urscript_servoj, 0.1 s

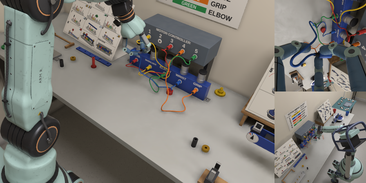R joints -10 -6 104 -28 54 61, 464 -10 225, 36 -29 -89, 71 -54 46, 20, tips 0 -29 139, 12 1 138, -13 4 138. Torso joints 118. Base. Camera -253 -500 729, 63 44 -64, 62 -78 8
servoj([-0.1831, -0.1086, 1.8236, -0.4914, 0.9466, 1.0612])
rq_move(219)
set_thumb([0.000, -0.029, 0.139])
set_index([0.012, 0.001, 0.138])
set_middle([-0.013, 0.004, 0.138])
set_torso([0.118])
set_base([0.000, 0.000, 0.0000])

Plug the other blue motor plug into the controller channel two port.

servoj([-0.1375, -0.0875, 1.7527, -0.3686, 0.8873, 0.7287])
rq_move(246)
set_thumb([0.000, -0.028, 0.138])
set_index([0.001, 0.001, 0.133])
set_middle([-0.003, 0.002, 0.133])
